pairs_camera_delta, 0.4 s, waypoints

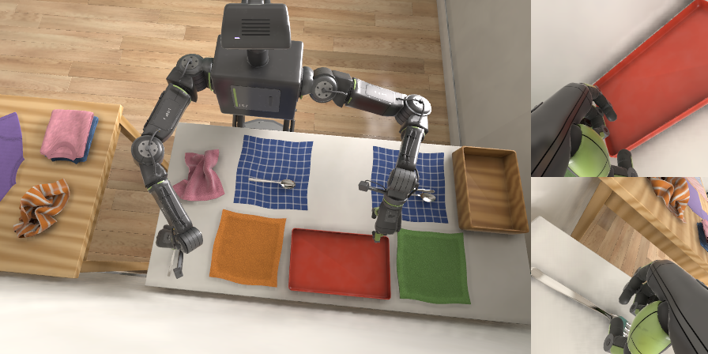R -336 244 1075, 0 28 96, -99 -15 5, 9, tips 18 30 107, 18 64 108, 6 44 74, -10 40 66, -22 39 59. L 369 165 1000, 1 29 96, 10 -95 29, 24, tips 17 -20 106, 16 -74 108, 6 -44 74, -10 -40 66, -21 -39 59. Base. Camera 1125, 0 -29 -96

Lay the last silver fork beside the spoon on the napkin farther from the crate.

R: position x=-3 y=+13 z=+22 rotation rx=-0.4 ry=-0.2 rz=-0.5 grip=-2 thumb thumb_x=+0 thumb_y=+1 thumb_z=+0 index index_x=+0 index_y=-2 index_z=-1 middle middle_x=+0 middle_y=+0 middle_z=+0 ring ring_x=+0 ring_y=+0 ring_z=+0 little little_x=+0 little_y=+0 little_z=+0 | L: position x=+0 y=+0 z=+0 rotation rx=-0.1 ry=+0.0 rz=+0.0 grip=+1 thumb thumb_x=+0 thumb_y=+0 thumb_z=+0 index index_x=+0 index_y=+0 index_z=+0 middle middle_x=-1 middle_y=+0 middle_z=-1 ring ring_x=+0 ring_y=+0 ring_z=+0 little little_x=+1 little_y=+0 little_z=+0
